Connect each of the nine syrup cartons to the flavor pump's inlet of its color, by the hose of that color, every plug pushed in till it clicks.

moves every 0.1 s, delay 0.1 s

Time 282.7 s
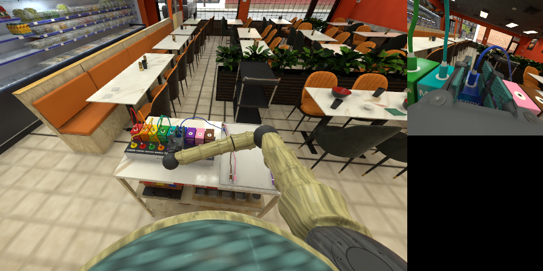C546 R460655411510500600600500490027e570622366 E489546

R499500497
R499499493
R499497487499500500500
R500494482497499500500
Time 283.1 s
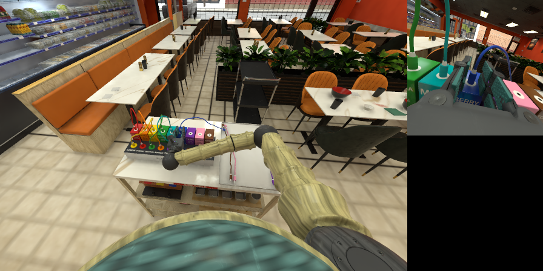C546 R460655410510500600600500490027e569622366 E489546

R504491480493496500500
R510488481488493499500
R517485486482491499500
R523483492477489499500
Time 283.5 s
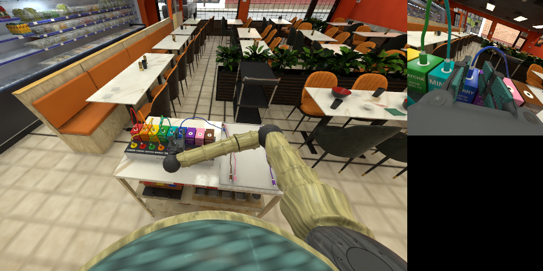C546 R462651402504511599600499496027e576619366 E489546

R527483498474487497500
R530486503474486496500
R532489508475484494500e562463483
R534494514477482491500e559463480
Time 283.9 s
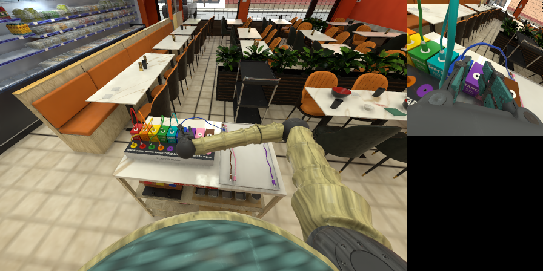C546 R473645400488546588599496515027e599607363 E489546

R537498519478480490500
R538500521479478490500
R538500522480477489500
R537500522481477489500e525471485
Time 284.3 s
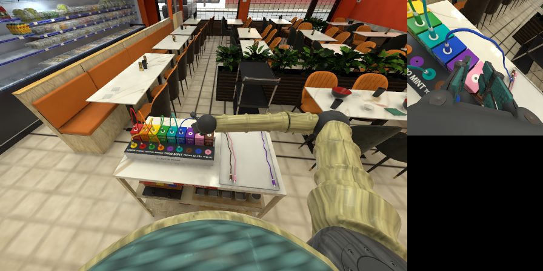C546 R488644407474573563589492545027e621591354 E489546

R537501522481477489500e517470490
R537503523483475489500e508462496
R537505524485474489500
R537509525488473489500
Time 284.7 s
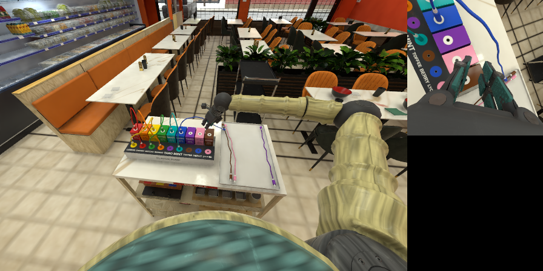C546 R504645416471591531566495575027e629576349 E489546

R537517525491471489500
R538522527493469489500
R538527528494467488500
R535531527495467488500
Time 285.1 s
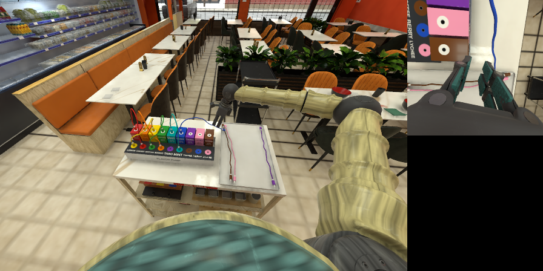C546 R521652427478597506529500596027e627574351 E489546

R532532525496468488500
R526531521497471489500
R521527517497476490500
R515519513498484493500
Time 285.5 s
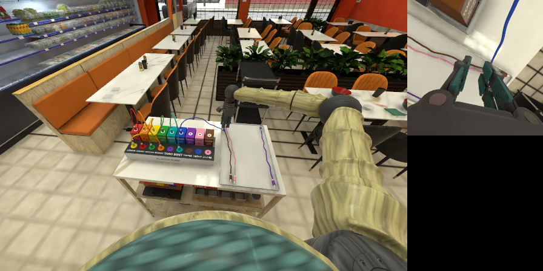C546 R535665438494600493483506598027e618578357 E489546

R510511508499490495500
R504505503
R501501500501498499500
hold
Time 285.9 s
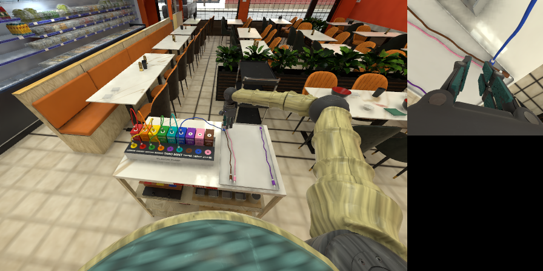C546 R540671442503599490467511594027e612579360 E489546

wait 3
R499499500
hold
hold
R499500500
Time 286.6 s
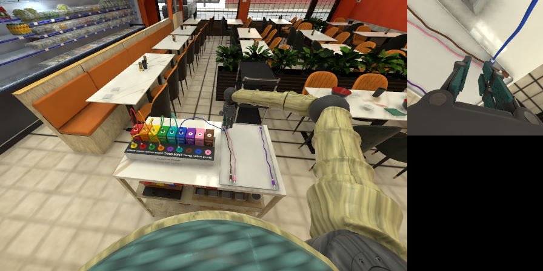C546 R540671442503599490467510594027e613579360 E489546

R499503504502499500500
R499506509503499501500
R499510514504498501500
R499511516505497502500
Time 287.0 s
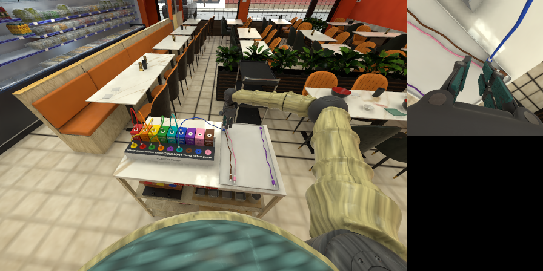C546 R540673445502600493466507594027e612580360 E489546

R499511515505497502500
R499508511504498501500
R499503506503499501500
hold
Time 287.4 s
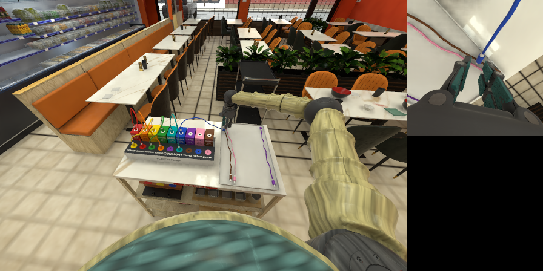C546 R540677451500600499462501593027e610582361 E489546

hold
hold
R498501500498501505500
R497503500496501511500
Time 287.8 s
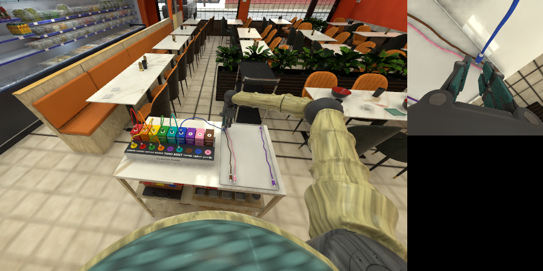C546 R539677451499600500462500592027e610583361 E489546

R496506500492501519500
R494508501490501525500
R492511501491501525500
R491513500492502521500
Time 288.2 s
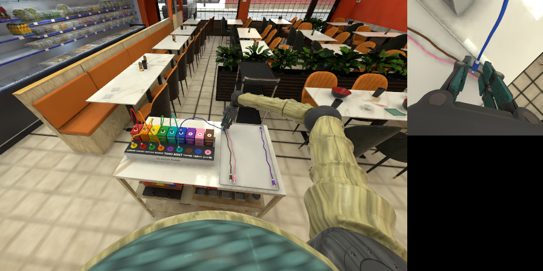C546 R537680451470595488463500593027e613590359 E489546

R490515497495501514500
R490515496498500507500
R492511497
R496506499
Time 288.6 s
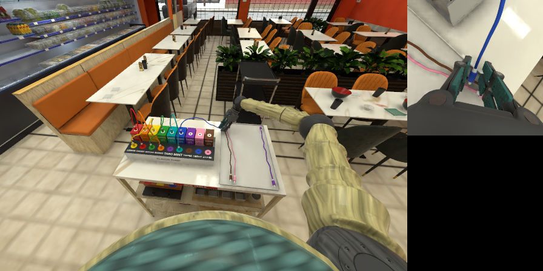C546 R534687450454587482464500593027e611600358 E489546

R498503499
R499501499500500500473
hold
hold
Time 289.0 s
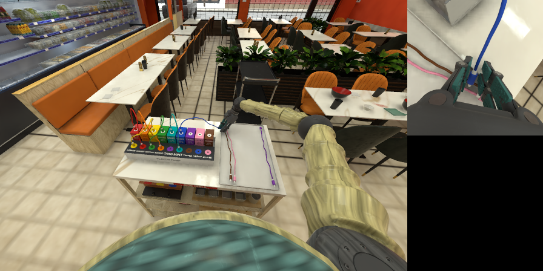C546 R533688450454587483464500593016e611601358 E489546

hold
hold
hold
R500493499
R499485499500501499500
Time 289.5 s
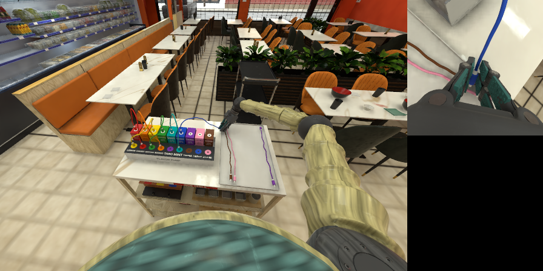C546 R533688450454587483464500593014e611601358 E489546

R496474497500503499500
R490466494500506499500
R484460491500510497500
R476458486500515496500
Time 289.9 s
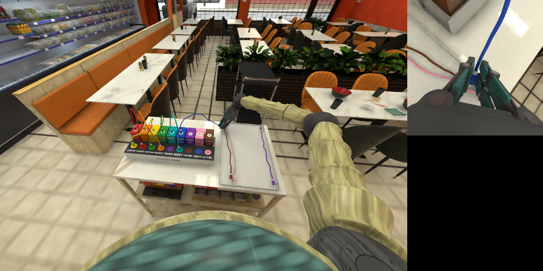C546 R531678449455588485469500595014e615595357 E489546

R470458483500519495500
R466460480500521495500e509475497
R465461479500522494500
R465464478500522495500
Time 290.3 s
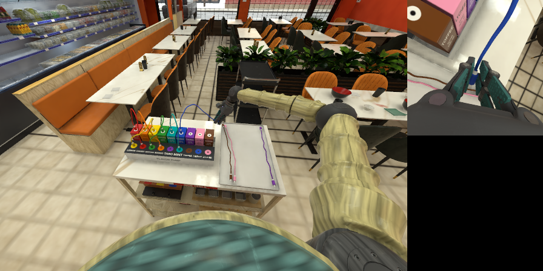C546 R519661443459591497495501600014e620583356 E489546

R467468475501522497500
R471476471502523499500
R476484465503524503500
R480491462505524506500
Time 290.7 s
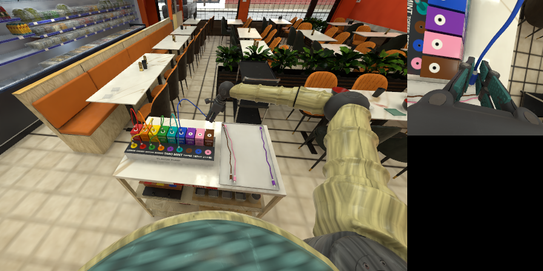C546 R506647432465593512529498596014e621572355 E489546

R483498460506524507500e516505489
R485501460506524508500e515523490
R486503461506524508500
R486502461507526509500
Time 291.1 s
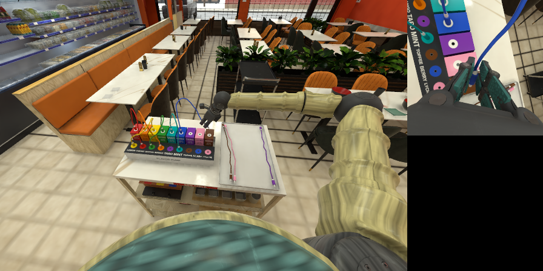C546 R498645415464588533560495580014e627573351 E489546

R486503460508527509500e499537499
R486506461511527509500e490544504
R488509466514526509500e482542508
R489512475519523509500e476539511
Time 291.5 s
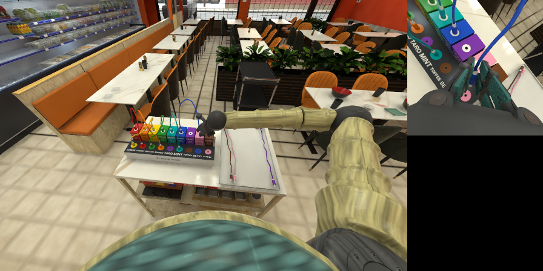C546 R492646398471578556586496550014e627586351 E489546

R492518481523521508500e471546511
R494520488526518507500e468549509
R495520492527515506500
R497522495526514504500
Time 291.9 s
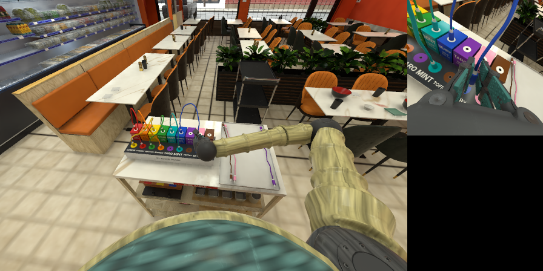C546 R489652389483552584598498521014e616604355 E489546

R497523496524513503500
R498520498519510502500
R499516501512507501500
R500511503506503500500
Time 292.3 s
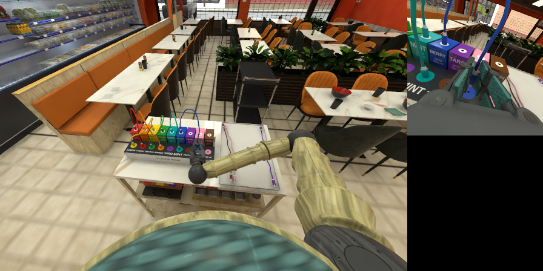C546 R488660387497520598600500503014e603620356 E489546

R500506504502501500500
hold
R500502500
hold
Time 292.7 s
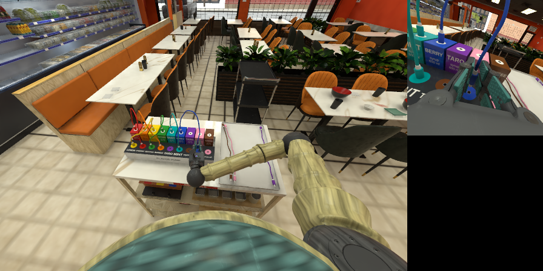C546 R488664388500515599600500500014e601623356 E489546

hold
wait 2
R500501499
R500503498501500500500
R500505497
